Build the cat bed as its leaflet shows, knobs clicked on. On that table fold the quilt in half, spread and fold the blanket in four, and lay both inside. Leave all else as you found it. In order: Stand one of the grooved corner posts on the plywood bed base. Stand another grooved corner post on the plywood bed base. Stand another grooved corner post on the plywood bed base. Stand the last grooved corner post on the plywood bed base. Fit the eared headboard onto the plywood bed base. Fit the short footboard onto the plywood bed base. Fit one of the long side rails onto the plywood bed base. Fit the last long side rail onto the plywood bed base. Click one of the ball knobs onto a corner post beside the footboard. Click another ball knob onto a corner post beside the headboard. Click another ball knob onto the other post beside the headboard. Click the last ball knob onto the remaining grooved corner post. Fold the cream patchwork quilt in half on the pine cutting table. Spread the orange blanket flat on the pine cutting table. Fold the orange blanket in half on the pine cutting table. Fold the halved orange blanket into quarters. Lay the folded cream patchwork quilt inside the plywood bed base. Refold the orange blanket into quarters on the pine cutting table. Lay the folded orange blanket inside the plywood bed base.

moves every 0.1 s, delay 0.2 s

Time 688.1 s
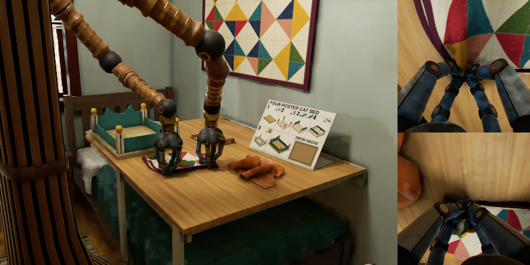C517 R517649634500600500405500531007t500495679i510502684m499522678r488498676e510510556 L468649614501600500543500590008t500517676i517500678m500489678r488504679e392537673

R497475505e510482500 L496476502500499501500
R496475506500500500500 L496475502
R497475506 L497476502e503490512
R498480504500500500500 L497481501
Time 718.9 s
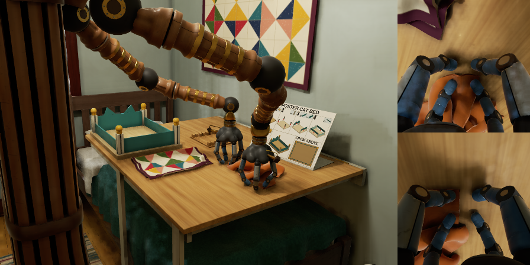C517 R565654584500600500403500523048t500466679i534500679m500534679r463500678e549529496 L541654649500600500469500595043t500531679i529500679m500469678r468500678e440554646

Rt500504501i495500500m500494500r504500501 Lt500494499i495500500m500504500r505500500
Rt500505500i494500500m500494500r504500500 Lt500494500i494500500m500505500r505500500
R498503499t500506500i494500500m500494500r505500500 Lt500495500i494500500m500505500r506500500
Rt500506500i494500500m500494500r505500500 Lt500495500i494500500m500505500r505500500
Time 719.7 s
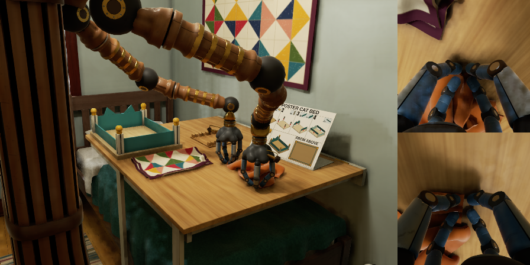C517 R565654584500600500403500523023t500478679i522500679m500521680r473500679e549529496 L541654649500600500469500595019t500518679i517500680m500479679r479500679e440554646

Rt500505500i494500500m500494500r505500500 Lt500495500i494500500m500505500r505500500
Rt500505500i495500500m500495500r505500500 Lt500494500i493499499m500501500r505499500
Rt500505500i495500500m500494500r505499500 Lt500494499i491499500r506499500
Rt500506499i494500499m500494499r501499499 Lt500493499i490499500r506499499
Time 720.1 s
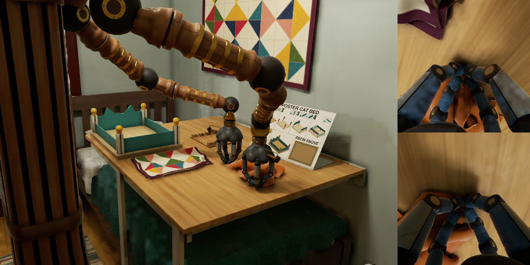C517 R565654584500600500403500523010t500485679i515500679m500514679r478501679e549529496 L541654649500600500469500595011t500512680i513501681m500481680r484501679e440554646

Rt500506499i494500499m500493499 Lt500492500i490499498m500501499r507499499
Rt500502499i493500499m500492501 Lt500492499i495500497r508500499
Ri492500501m500491500r501500500 Lt500492498r510500500
Ri491500500 Lt500489495i486501494m500510496r512500496
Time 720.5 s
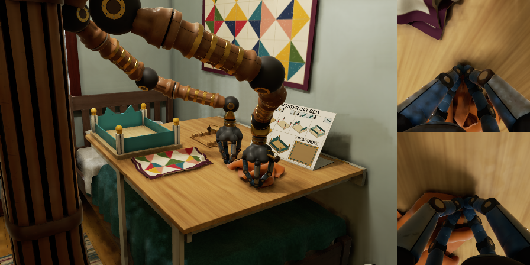C517 R565654584500600500403500523003t500488680i511500681m500510682r478500679e549529496 L541653649500600500469500595010t500508683i510499684m500479680r487500681e440554646

Rt500507497i486501495m501490494r506500497 Lt500479489i470502484m499524487r524500483
Rt500516491i477501482m503474484r520500489 Lt500469481i456503472m499535477r536500470
Rt500525484i465501470m503461473r531500480 Lt500466479i453503467m499537474r540500467
Rt500527481i461500465m504458469r531500478 Lr540500468
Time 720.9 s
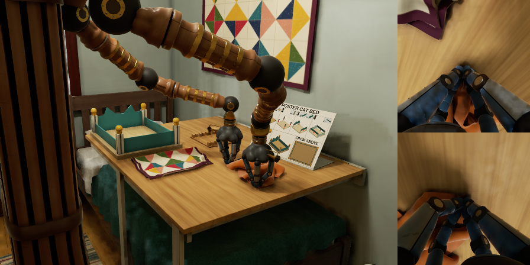C517 R565653584500600500403500523000t500488680i508500683m496507682r482500677e549529496 L541653649501600500469500595004t500507682i508495683m501483679r489500682e440554646

Rt500526482i461500468 L498505499
R499503500r529499480
L499505498
R500503501
Ri462499469
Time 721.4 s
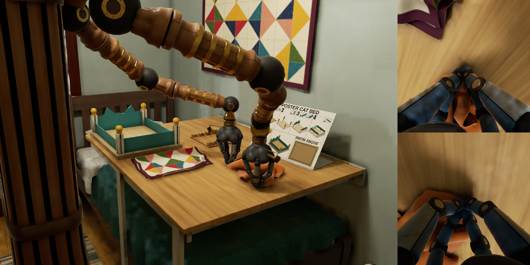C517 R565654584500600500403500523000t500490679i508501680m496505681r484501676e548529497 L541653649500600500469500595004t500506682i507495682m501483679r489500681e441554646

L500505498
R500503500
hold
R501503501 L500505498
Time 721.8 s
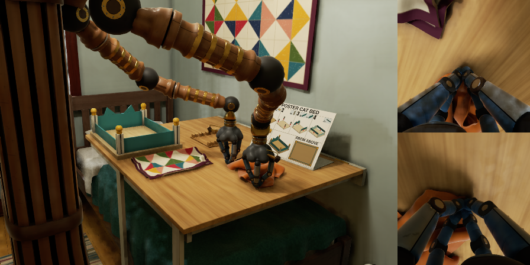C517 R566654584500600500403500523000t500490678i508501680m496505681r484501676e548529497 L541653649500600500469500595004t500506682i507495682m501483679r489500681e441554645

hold
L500505498
R500503500 L501505498
R501503500
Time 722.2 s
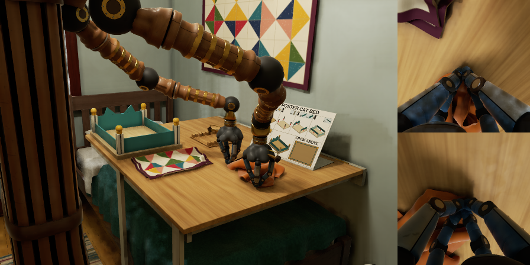C517 R566654585500600500403500523000t500491678i508501680m496505681r484501676e548529497 L541653649500600500469500595004t500506682i507495682m501483679r489500681e441554645

hold
L500505498
R501503500 L501505498
hold
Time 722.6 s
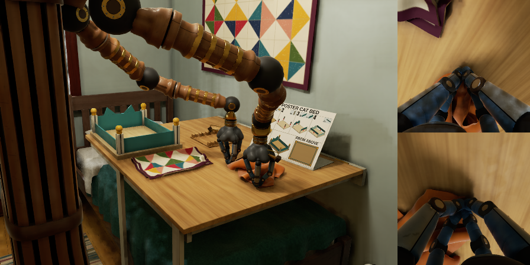C517 R566654585500600500403500523000t500491678i508501680m496506682r484501676e548529497 L542653649500600500469500595004t500506682i507495682m501483679r489500681e442553645

L500505498
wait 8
R499499499 L499501498
R498495498 L499496498
R496488497 L499489498
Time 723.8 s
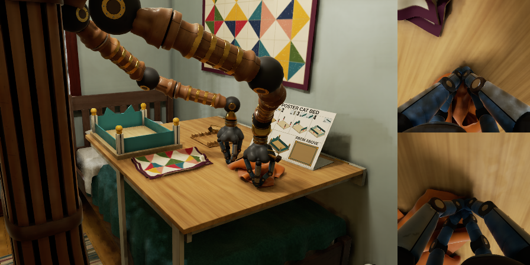C517 R566654585500600500403500523000t500491678i508501680m496506682r484501676e548529497 L542653649500600500469500595004t500506682i507495682m501483679r489500681e442553645

R495481496 L499482499e501490507
R493476494500501500500 L498476500
R492475492500502500500e508483490 L495474500500499500500
R492476491500504500500e508482491 L494476500499498500500
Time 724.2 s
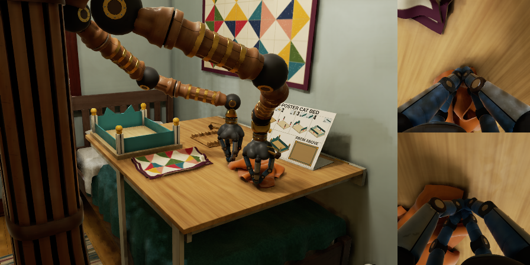C517 R565647584500600500403500523000t500491678i508501680m496505681r484501676e551524493 L542647649500600500469500595004t500506682i506495682m500483679r489500681e440551649

R493477489500505500500e508482489 L493477501
R492477489499505501500e506486488 L493477501500499501500
R492477488499505501500e506486488 L493477501500498501500
R492476489500505501500 L493477501500498500500
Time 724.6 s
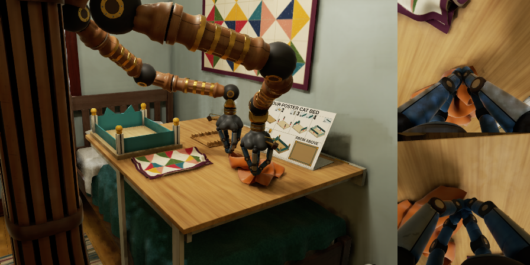C517 R562636580501600500404501529000t500491678i508501680m496505681r484501676e555517486 L540636649500600500467500594004t500506682i506495682m501483679r489500681e436549653

R492477488500504501500 L492478501500498500500
R492479490499504500500 L493480500
R493483491499504500500 L494483500499499501500
R495487493500503501500 L495487501
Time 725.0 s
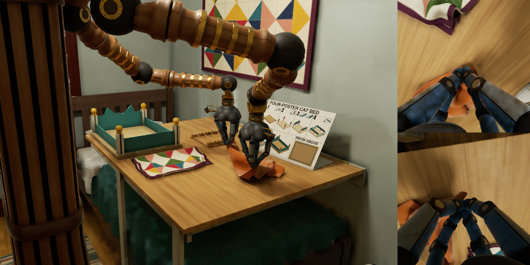C517 R558625575501600500407500536000t500491678i508501680m496505681r484501676e557510479 L537626650500600500464500593004t500506682i506495682m501483679r489500681e432548657

R497492495500502501500 L497491501500499500500
R498497497 L498496500
R498499499
hold
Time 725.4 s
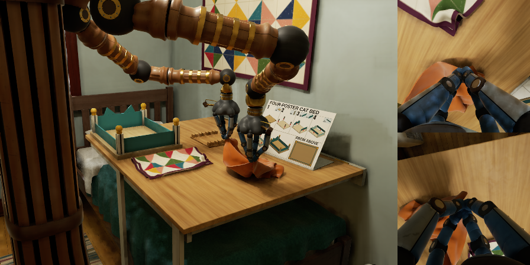C517 R557620572500600500408500540000t500491678i508501680m496505681r484501676e557508476 L535620650500600500463500593004t500506682i506495682m501483679r489500681e431547658

hold
L499500499
hold
hold
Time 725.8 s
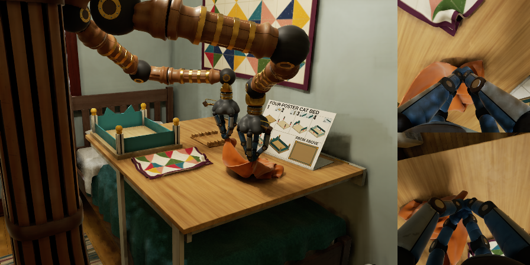C517 R556620572500600500408500540000t500491678i508501680m496505681r484501676e557508477 L535620650500600500463500593004t500506682i506495682m501483679r489500681e431547658

hold
hold
hold
hold
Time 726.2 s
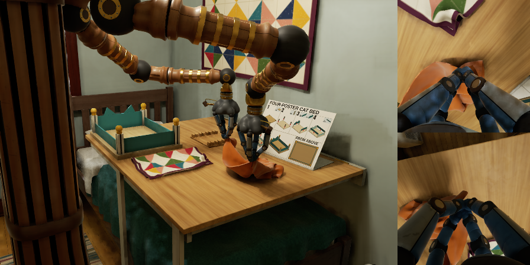C517 R556620572500600500408500540000t500491678i508501680m496505681r484501676e557508477 L535620650500600500463500593004t500506682i506495682m501483679r489500681e431547658

hold
hold
hold
hold
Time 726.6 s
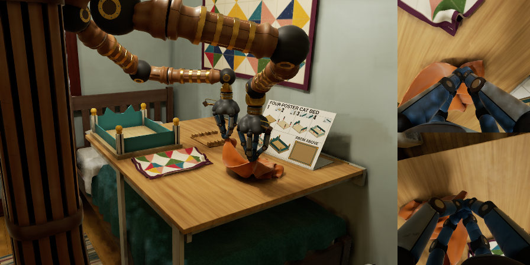C517 R556620572500600500408500539000t500491678i508501680m496505681r484501676e557508477 L535620650500600500463500593004t500506682i506495682m501483679r489500681e431547658

hold
hold
hold
hold
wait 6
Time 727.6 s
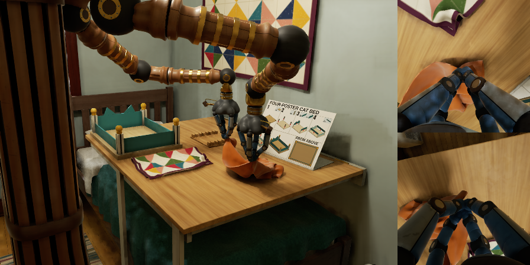C517 R556620572500600500408500539000t500491678i508501680m496505681r484501676e557508477 L535620650500600500463500593004t500506682i506495682m501483679r489500681e431547658

hold
hold
hold
hold
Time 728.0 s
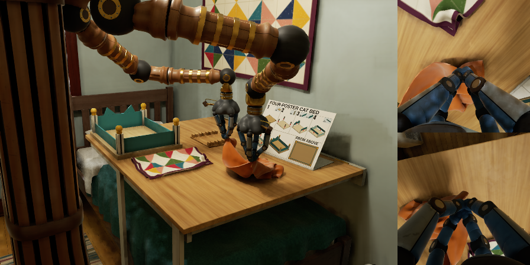C517 R556620572500600500408500539000t500491678i508501680m496505681r484501676e557508477 L535620650500600500463500593004t500506682i506495682m501483679r489500681e431547658

hold
hold
hold
hold
hold
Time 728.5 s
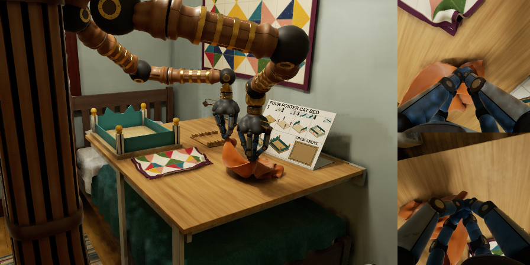C517 R556620572500600500408500539000t500491678i508501680m496505681r484501676e557508477 L535620650500600500463500593004t500506682i506495682m501483679r489500681e431547658

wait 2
Le505493501
R499498499e500494504 L499497499
R499492499e500488504 L499491500e505488500
R499484500e500483503 L499485500e505483499
R499477500e500479502 L499478499e505477499
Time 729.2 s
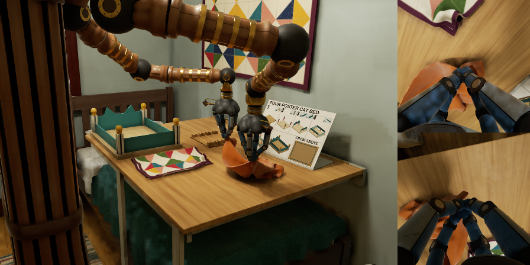C517 R556618572500600500408500540000t500491678i508501680m496505681r484501676e558505477 L535618650500600500463500593004t500506682i506495682m501483679r489500681e431544659

R499473499e500476501 L498473499e505474500
R499475499e500476502 L498475499e505475500
R500478499e500478503 L499478499e505476499
R500479499e500479503 L499479500e506476499
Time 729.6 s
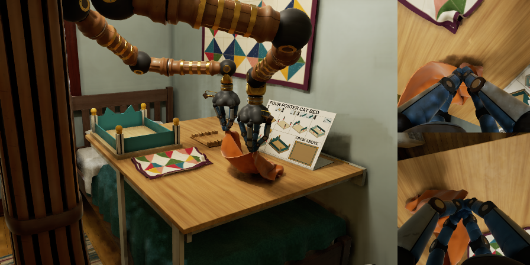C517 R556608572500600500408500539000t500491678i508501680m496505681r484501676e558498477 L535609650500600500463500593004t500506682i506495682m501483679r489500681e431536659

R499479500e500478503 L499479500e505476499
R499480500e500479503 L499480499e505476499
R499479499e500479503 L499479499e505476499
R499479499e500479502 L499479500e505476499
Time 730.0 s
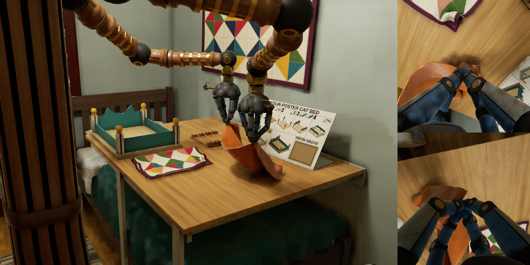C517 R557598573500600500408500539000t500491678i508501680m496505681r484501676e558486477 L535598650500600500463500593004t500506682i506495682m501483679r489500681e431524659

R499483499e500480503 L499482499e505477499
R499490499e499486504 L499490499e505482498
hold
L499500499
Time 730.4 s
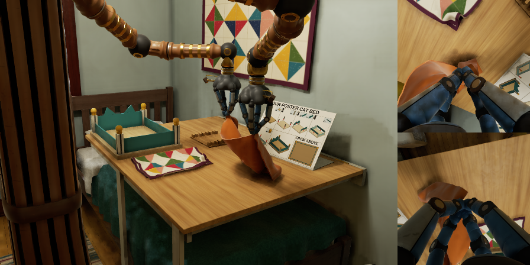C517 R557590572500600500408500540000t500491678i508501680m496505681r484501676e558477477 L535590650500600500463500593004t500506682i506495682m501483679r489500681e431516659

hold
hold
hold
hold
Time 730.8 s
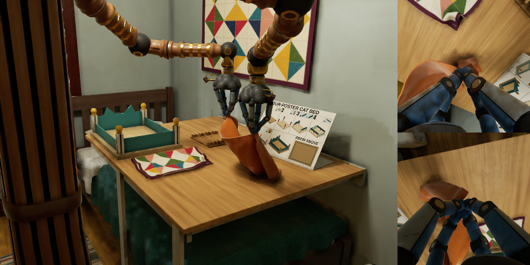C517 R557590573500600500408500539000t500491678i508501680m496505681r484501676e558477477 L536591650500600500463500593004t500506682i506495682m501483679r489500681e431516659

hold
hold
hold
hold
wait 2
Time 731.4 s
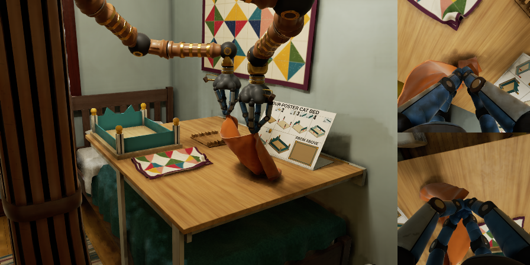C517 R557590572500600500408500539000t500491678i508501680m496505681r484501676e558477477 L535590650500600500463500593004t500506682i506495682m501483679r489500681e431516659

R497496497500502500500 L500496498500501500500
R495492494500503500500 L501492497500502500500
R494488491500505499500 L503487495500503500500
R492484488500507500500 L505484493500503500500
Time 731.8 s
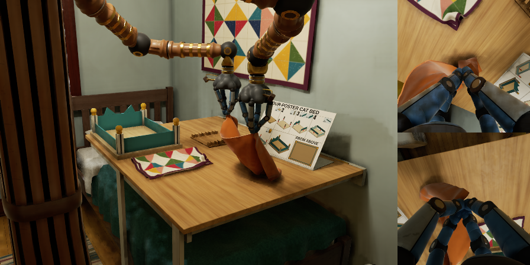C517 R556589572500600500409500541000t500491678i508501680m496505681r484501676e558477476 L536590650500600500463500593004t500506682i506495682m501483679r489500681e431515659

R490481485500509500500 L507480491500504500500
R488479483500510500500 L507478490500505500500
R489477483500510500500e502484486 L507477491500505500500
R489477484499510501500e502482487 L508477491500505500500
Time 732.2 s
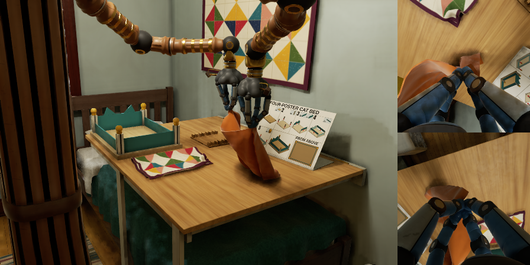C517 R552581567501600500414500552000t500491678i508501680m496505681r484501676e558472468 L539581647500600500469500595004t500506682i506495682m501483679r489500681e435511659

R487478485499510501500 L508477490500505500500
R486479485499510500500 L508478489500505500500
R485480484499511501500 L509479488501505500500
R484480484499512502500 L510479486501506499500
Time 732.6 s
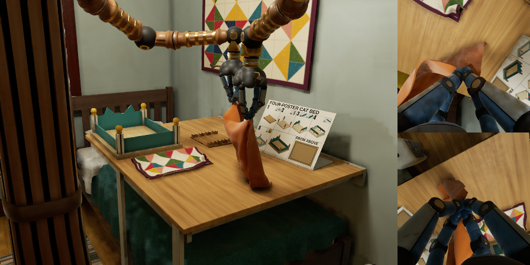C517 R548572561500600500422500563000t500491678i508501680m496505681r484501676e559467463 L542572643500600500476500597004t500506682i506495682m500483679r489500681e438508660

R483482484498513502500 L512481484501506498500e517484497
R481483484498514502500 L513482483501506498500
R481483485498515502500 L512483482501506498500
R480483484497515502500e499490494 L512483482502506498500
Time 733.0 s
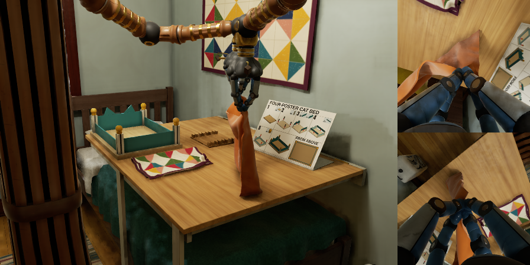C517 R540562553499600499437500578000t500491678i509501680m496505681r484502676e558462455 L548562636502600501485499599004t500506682i506495682m500483679r489500681e446501658

R479484485498514502500e499488494 L513483482502506498500
R479484486498514502500 L513484481501506498500
R478486487497515502500 L513486479501506498500
R478487489497515502500 L514486479502506498500
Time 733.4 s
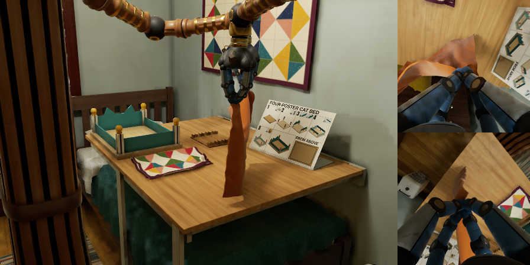C517 R533555547496600497454501589000t500491678i509501680m496505681r484502676e557458451 L554555629504600503493497600004t500506682i506495682m500483679r489500681e450497656

R479491493498513502500 L514491477502505498500
R483494495498511501500 L514492476501505498500e519489487
R485496496497511501500 L514494476501505498500e519488487
R485497498497511501500 L513497476501504498500
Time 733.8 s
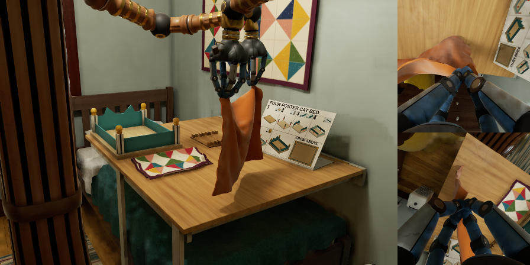C517 R523549542493600495477503597000t500491678i509501680m496505681r484502676e557457449 L561549617507600505503494600004t500506682i506495682m500483679r489500681e459493650

R484497499498510501500 L513498475501504498500
R483497499498510501500 L513497475502505498500
R483497499498511501500 L513497475502505498500
R483498499498511501500e501496507 L513497474501505498500
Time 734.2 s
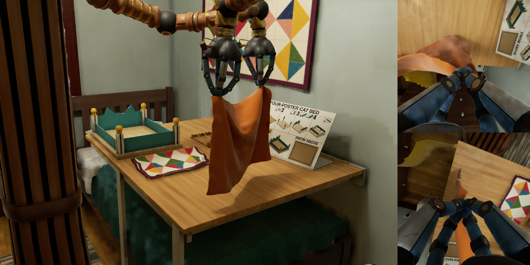C517 R516548541490599493493506600000t500491678i509501680m496505681r484502676e557457451 L568548606510599507510492599004t500506682i506495682m500483679r489500681e467490644

R483498499497510501500e502497506 L513497474501505499500
R483498499497510501500e501500507 L513497476501504499500
R485498500498510501500 L511498478501504498500
R487498500499508501500 L509498481501504498500
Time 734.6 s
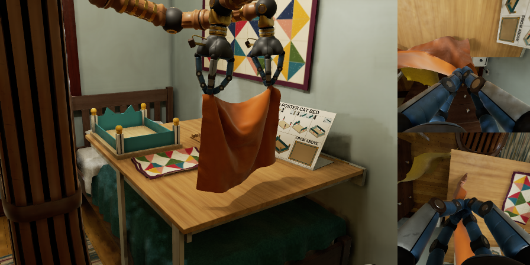C517 R509546540487599491510510599000t500491678i509501680m496505681r484502676e558457454 L574546595512599508517490598004t500506682i506495682m499483679r489500681e474488635

R489499499499506501500 L507498486501503499500
R492500499499504500500 L504498490501502499500
R495500500499502500500 L501499495
hold
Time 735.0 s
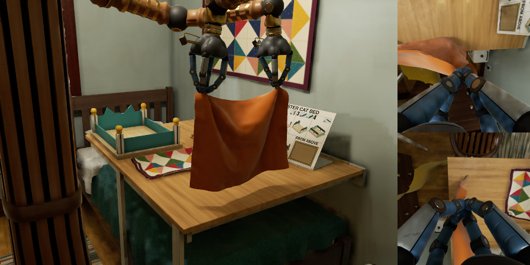C517 R505546540485598491521512597000t500491678i509501680m496505681r484502676e558457455 L579546587513599509522488597004t500506682i506495682m499483679r489500681e478486630

hold
hold
hold
hold
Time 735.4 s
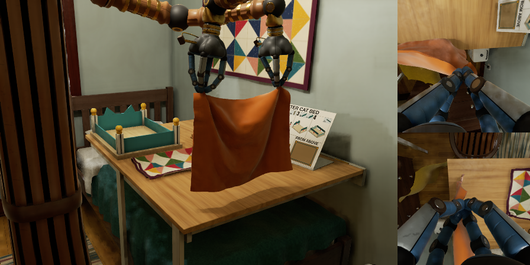C517 R504545540485598490522513597000t500491678i509501680m496505681r484502676e558457455 L579545586514599509522488597004t500506682i506495682m499483679r489500681e478487630

hold
hold
hold
R498501502 L497500502
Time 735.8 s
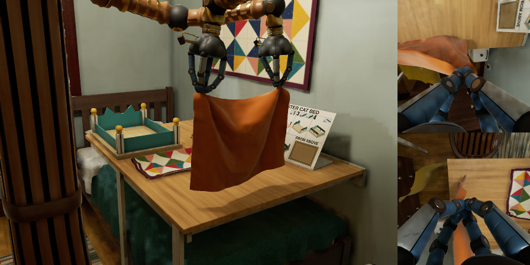C517 R504545540485598491522513597000t500491678i509501680m496505681r484502676e558457455 L579545586514599509522488597004t500506682i506495682m499483679r489500681e478487630

hold
hold
hold
hold
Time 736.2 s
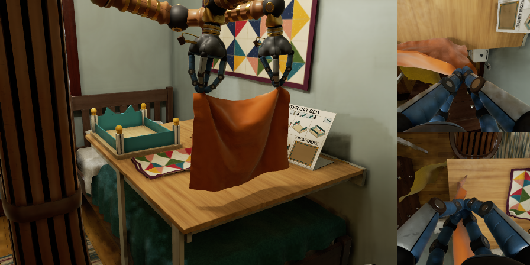C517 R504546541485598490522513597000t500491678i509501680m496505681r484502676e558457455 L579545587514599509522488597004t500506682i506495682m499483679r489500681e477487630

hold
hold
hold
hold
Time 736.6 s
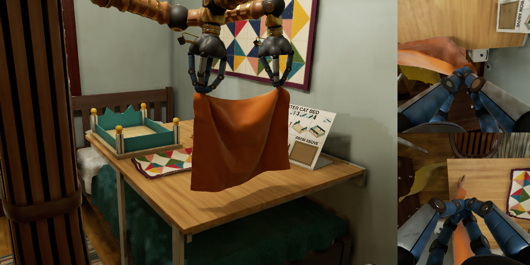C517 R504546540485598491522513597000t500491678i509501680m496505681r484502676e558457455 L579545586514599509522488597004t500506682i506495682m499483679r489500681e477487630

hold
hold
hold
hold
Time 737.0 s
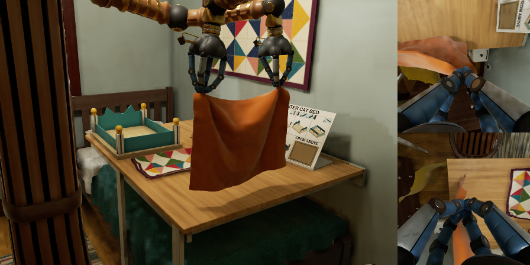C517 R504546540485598490522513597000t500491678i509501680m496505681r484502676e558457455 L579545587514599509522488597004t500506682i506495682m499483679r489500681e477487630

hold
hold
hold
hold
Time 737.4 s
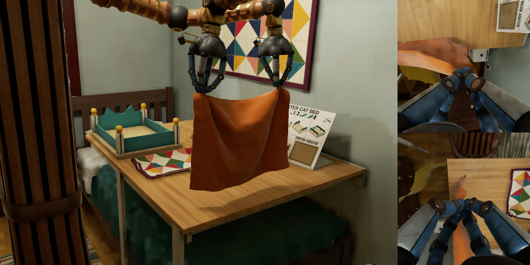C517 R504546540485598491522513597000t500491678i509501680m496505681r484502676e558457455 L579545586514599509522488597004t500506682i506495682m499483679r489500681e477487630

hold
hold
hold
hold
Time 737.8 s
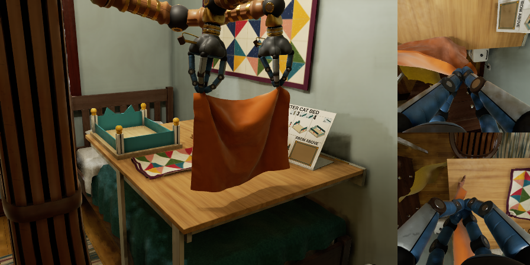C517 R504546540485598491522513597000t500491678i509501680m496505681r484502676e558457455 L579545586514599509522488597004t500506682i506495682m499483679r489500681e477487630

hold
hold
hold
hold
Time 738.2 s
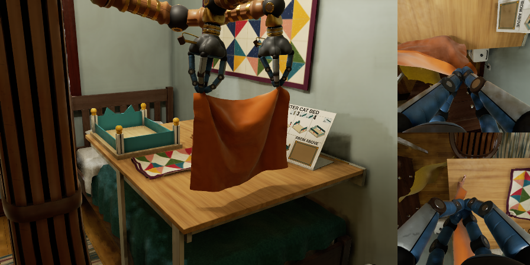C517 R504546540485598491522513597000t500491678i509501680m496505681r484502676e558457455 L579545586514599509522488597004t500506682i506495682m499483679r489500681e477487630

hold
hold
hold
hold
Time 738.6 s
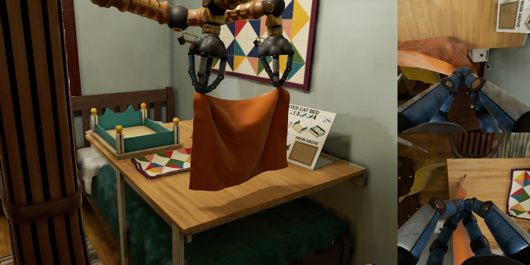C517 R504546540485598491522513597000t500491678i509501680m496505681r484502676e558457455 L579545586514599509522488597004t500506682i506495682m499483679r489500681e477487630

hold
hold
hold
hold
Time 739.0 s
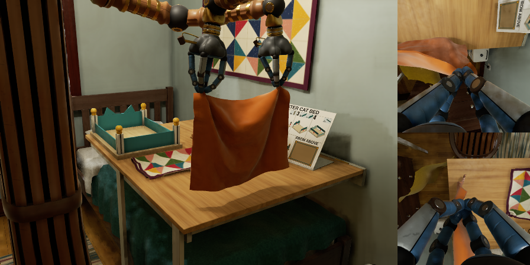C517 R504546540485598491522513597000t500491678i509501680m496505681r484502676e558457455 L579545586514599509522488597004t500506682i506495682m499483679r489500681e477487630

hold
hold
hold
hold
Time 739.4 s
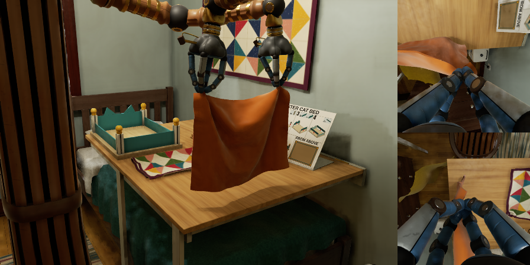C517 R504546540485598491522513597000t500491678i509501680m496505681r484502676e558457455 L579545586514599509522488597004t500506682i506495682m499483679r489500681e477487630

hold
hold
hold
hold
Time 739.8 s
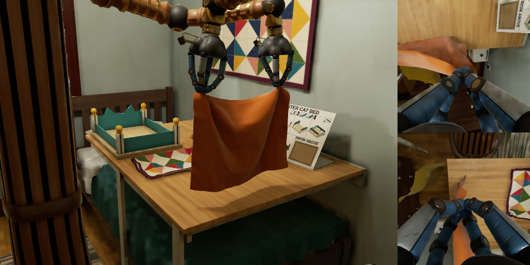C517 R504546540485598491522513597000t500491678i509501680m496505681r484502676e558457455 L579545586514599509522488597004t500506682i506495682m499483679r489500681e477487630

hold
hold
hold
hold
hold
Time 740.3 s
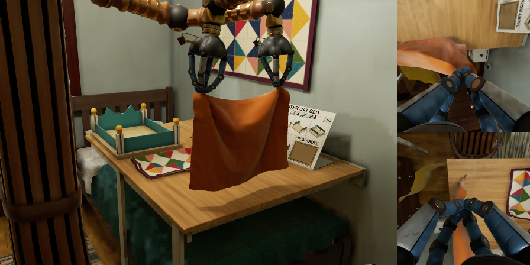C517 R504546540485598491522513597000t500491678i509501680m496505681r484502676e558457455 L579545586514599509522488597004t500506682i506495682m499483679r489500681e477487630

hold
hold
hold
hold
